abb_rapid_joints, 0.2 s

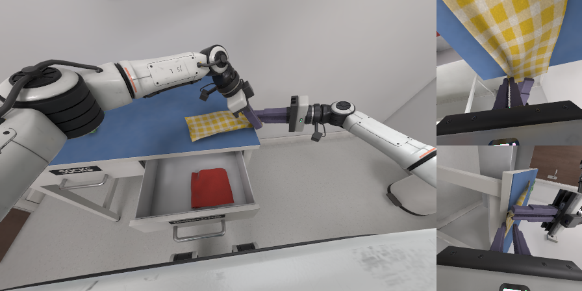R joints 39 58 -47 84 139 -50 0, 562 -202 774, 39 88 -28, 0 31 95, 20. L joints 91 -4 -96 55 -61 58 134, 513 -193 782, -7 -58 -81, 99 -11 0, 5. Torso joints 186. Base. Head -7 52. Camera 145 -9 1148, 62 -7 -78, -12 -99 0
T_ROB_R: MoveAbsJ [39.2,58.1,-46.6,83.5,139.1,-49.9,-0.1], vmax, fine, tool0;
T_ROB_R: g_MoveTo 19.5;
T_ROB_L: MoveAbsJ [90.9,-3.6,-96.0,55.3,-60.6,58.4,134.2], vmax, fine, tool0;
T_ROB_L: g_MoveTo 5.4;
Set_torso [185.7];
Set_base [0.0,0.0,0.0];
Set_head [-6.9,51.6];

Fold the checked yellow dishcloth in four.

T_ROB_R: MoveAbsJ [39.2,58.3,-46.6,83.6,139.2,-49.9,-0.1], vmax, fine, tool0;
T_ROB_L: g_MoveTo 4.9;
Set_base [-0.2,0.0,0.0];
Set_head [-6.8,51.6];
